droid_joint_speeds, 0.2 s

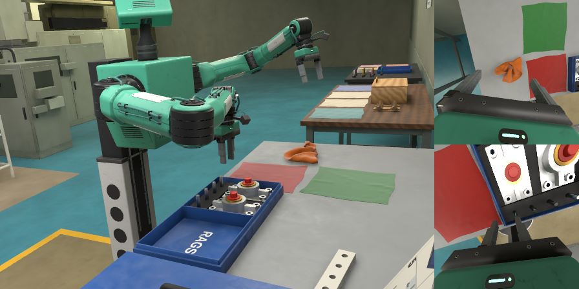R joints 86 27 -91 132 86 -91 115, 361 -48 124, 0 -1 -100, -17 -98 1, 39. L joints 100 69 -75 105 -85 98 -162, 562 404 331, 24 -9 -97, -33 -94 0, 110. Torso joints 678. Base. Camera 871 -1185 526, -42 87 -27, 91 41 -7

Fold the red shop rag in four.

[0.00, -0.02, 0.00, -0.03, 0.00, 0.00, -0.15, 0.65, -0.02, 0.01, -0.01, 0.06, -0.02, -0.01, 0.20, 0.00, 0.000, 0.000, 0.000, 0.00]
